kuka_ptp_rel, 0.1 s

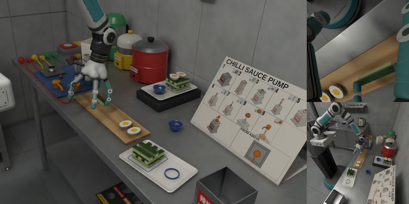R joints -10 49 99 8 49 12, 515 110 99, -31 5 -95, 94 -12 -31, 136, tips 0 -75 148, 100 -32 140, 46 61 147, -46 60 147, -98 -32 140. Torso joints 815. Camera -75 -787 672, 64 60 -48, 70 -71 5

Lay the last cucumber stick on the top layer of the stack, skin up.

PTP_REL {A1 2.64, A2 -0.69, A3 1.02, A4 -1.54, A5 -0.07, A6 -2.32}
GRIP(133.7)
